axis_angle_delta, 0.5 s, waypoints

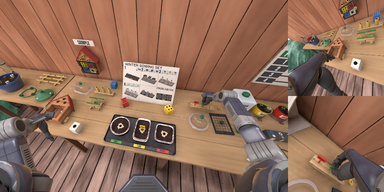R 617 -454 892, 0 -1 -100, 99 -15 0, 1, tips 15 38 124, 24 52 125, 7 54 125, -10 40 59, -22 41 53. L 361 479 1013, 0 0 -100, -83 -57 0, 96, tips 15 20 119, 21 -112 121, 4 -114 121, -13 -115 117, -29 -112 97. Base. Head 0 49. Camera 111 0 1548, 66 0 -75, 0 -100 0

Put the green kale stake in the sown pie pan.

right position: 0.0 0.0 2.9; gripper: 0.0; thumb: 0.1 1.3 -0.5; index: -0.2 -0.7 -0.3; middle: -0.1 -0.5 -0.3; ring: 0.0 0.1 -0.2; little: 0.0 0.1 -0.2
left position: 0.0 0.0 0.0; rotation: 0.07 -0.15 -0.99 0.5; thumb: 0.0 0.0 0.0; index: 0.1 -0.4 -0.3; middle: 0.0 0.0 0.0; little: 0.0 -0.1 0.0
base: 0.0 0.0 0.0
